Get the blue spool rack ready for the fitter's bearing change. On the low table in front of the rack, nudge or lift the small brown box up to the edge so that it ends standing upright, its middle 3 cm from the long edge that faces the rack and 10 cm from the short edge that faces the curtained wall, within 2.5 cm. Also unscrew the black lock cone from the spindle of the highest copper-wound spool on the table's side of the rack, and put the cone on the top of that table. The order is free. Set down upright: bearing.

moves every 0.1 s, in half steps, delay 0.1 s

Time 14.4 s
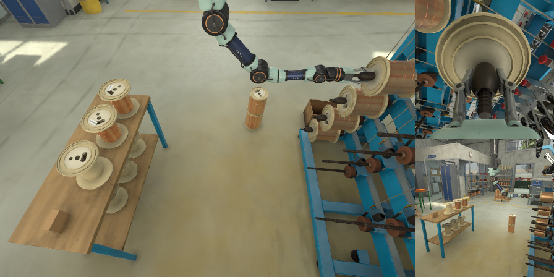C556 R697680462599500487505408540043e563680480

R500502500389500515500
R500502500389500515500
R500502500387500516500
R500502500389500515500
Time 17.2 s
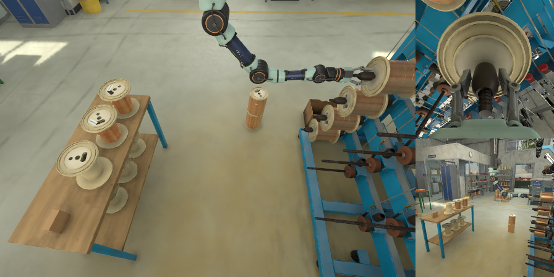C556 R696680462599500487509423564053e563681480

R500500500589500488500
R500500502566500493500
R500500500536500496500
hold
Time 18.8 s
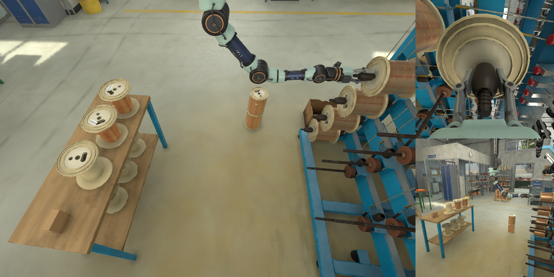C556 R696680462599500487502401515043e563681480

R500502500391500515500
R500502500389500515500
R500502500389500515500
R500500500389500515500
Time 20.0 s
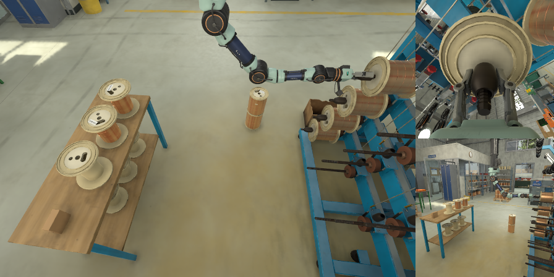C556 R696680462599500487507584554043e562681480

R496500501466500504500
R492500501486500502500
hold
R498496500
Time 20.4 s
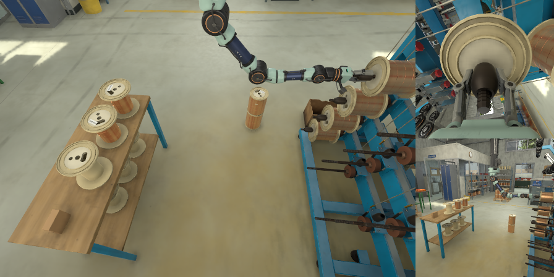C556 R695681462599500487503597526043e562682480

hold
hold
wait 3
R502496500
hold
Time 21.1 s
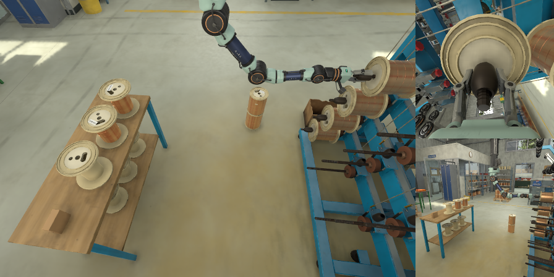C556 R695680462599500487503597526043e561682480

hold
hold
R494498501
R484498503
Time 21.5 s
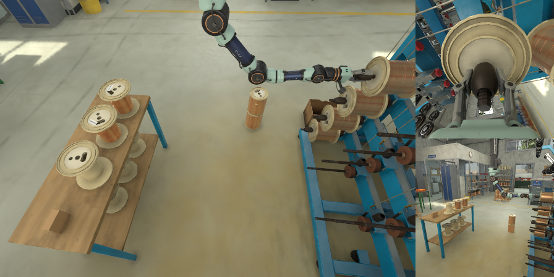C556 R695680462599500487503597526043e561682480

R470500503
R458498505
R446500507
R439498509
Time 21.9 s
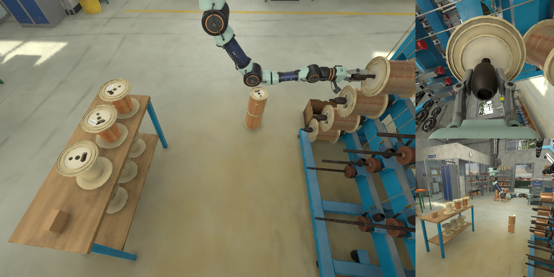C556 R687680463599500487503597526043e556686481

R435498509502500500500
R434498507506500499500
R434498507520500497500
R432498508537500493500
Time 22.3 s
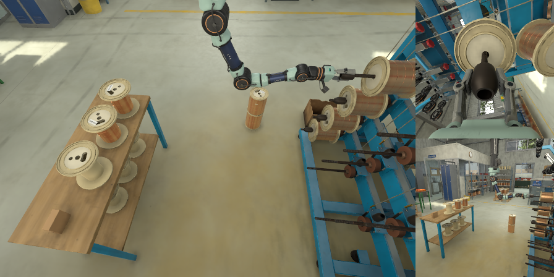C556 R673680465599501487503596529043e543694482

R427498511561500491500
R424500509581500490500
R428502507596502489500
R437506501602506490500
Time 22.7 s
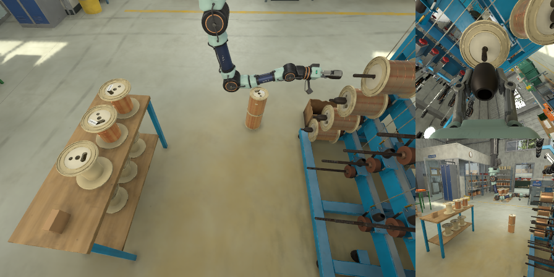C556 R657680467599501487508570571043e528699484

R456514492605510496500
R472522481604512502500
R489530471603518506500
R496534464601522511500
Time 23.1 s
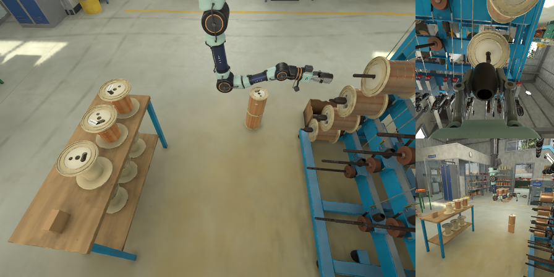C556 R648684465598511484516503599043e519700485

R497536462602528513500
R493534463598534513500
R488534466597540511500
R484532466595544510500
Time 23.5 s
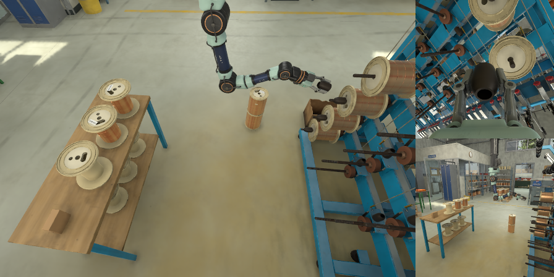C556 R647692457592534479538440570043e523700484

R478532467595550510500
R476528468591554508500
R472526470585560509500
R467524471585566509500
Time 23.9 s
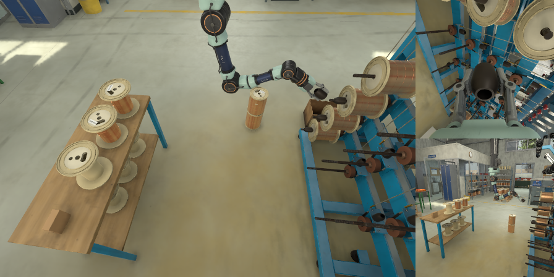C556 R642699450581555477556417501043e527699482

R463522474583570508500
R461518476576572507500
R459516477572576508500
R458514479568578508500
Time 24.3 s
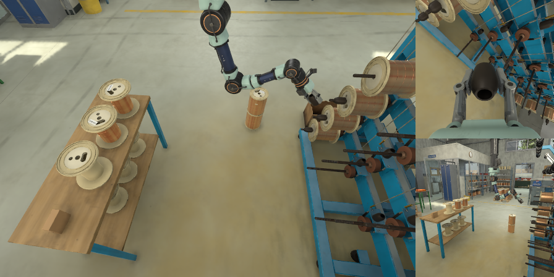C556 R634704445565573477541442430043e532697479

R460510483558574508500
R463508486548566508500
R474504490534548506500
R483502495521530504500
